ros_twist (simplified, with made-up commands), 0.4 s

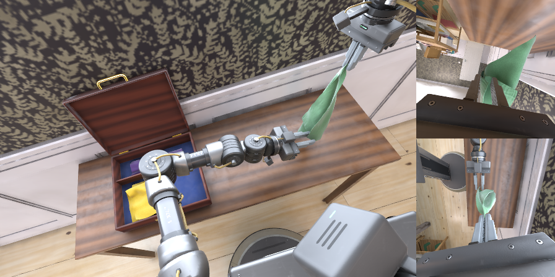R 481 -256 432, -3 7 -100, 97 25 -1, 2. L 437 -192 158, 0 -97 -25, 100 0 0, 24. Base. Camera 128 145 883, 51 -1 -86, -26 -95 -15

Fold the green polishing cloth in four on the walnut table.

right_twist: {linear: {x: 0.000, y: 0.000, z: 0.000}, angular: {x: 0.00, y: 0.00, z: 0.00}}
right_gripper: {position: 0.002}
left_twist: {linear: {x: 0.002, y: 0.000, z: 0.000}, angular: {x: 0.00, y: 0.00, z: 0.00}}
left_gripper: {position: 0.016}
cmd_vel: {linear: {x: 0.000, y: 0.000}, angular: {z: 0.000}}
